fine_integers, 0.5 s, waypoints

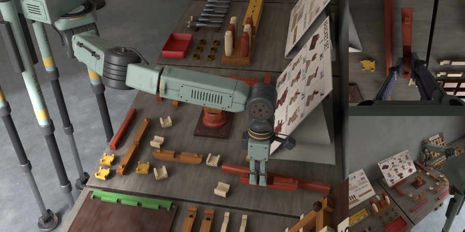R 891 -99 62, 0 0 -100, 29 -96 1, 19. Base. Camera 1211 -899 939, -46 64 -61, 84 53 -8
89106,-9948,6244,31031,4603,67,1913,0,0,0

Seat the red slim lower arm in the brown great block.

79763,-2617,13289,28264,13810,38,17,-3,0,0
